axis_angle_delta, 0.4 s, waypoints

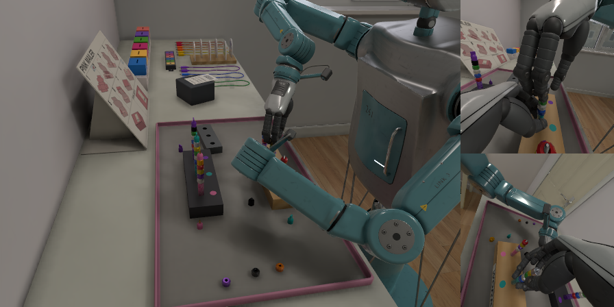R 433 0 138, 0 0 -100, 67 75 0, 23, tips 15 28 125, 23 67 126, 7 66 125. L 438 1 65, -67 -31 -67, -42 91 -1, 7, tips 15 -36 124, 23 -57 124, 7 -59 124. Base. Camera 686 693 547, -17 -83 -54, -98 18 3

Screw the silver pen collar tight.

right position: 0.2 0.0 0.1; rotation: 0.01 -0.01 1.00 37.0; gripper: 2.3; thumb: 0.0 0.0 0.0; index: 0.0 0.0 0.0; middle: 0.0 0.0 -0.1
left position: 0.0 0.0 0.0; rotation: -0.08 0.86 -0.50 0.1; gripper: 0.0; thumb: 0.0 -1.2 -0.4; index: -0.1 0.5 -0.2; middle: 0.0 0.7 -0.3
